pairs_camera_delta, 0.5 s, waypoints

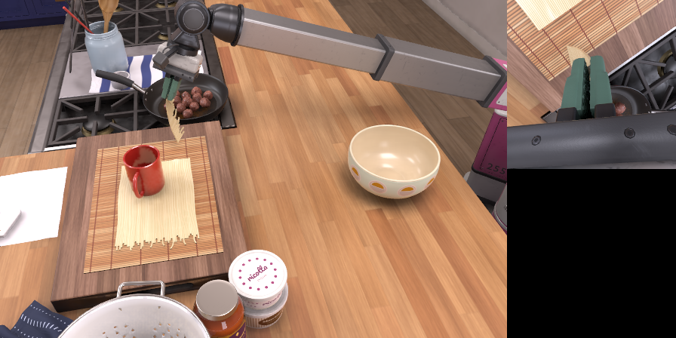R -195 -178 1070, -34 84 42, -94 -35 -6, 4. Camera 792, -2 -74 -67

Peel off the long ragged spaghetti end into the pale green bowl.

position x=+70 y=-29 z=-41 rotation rx=+9.3 ry=-4.6 rz=+6.2 grip=+1
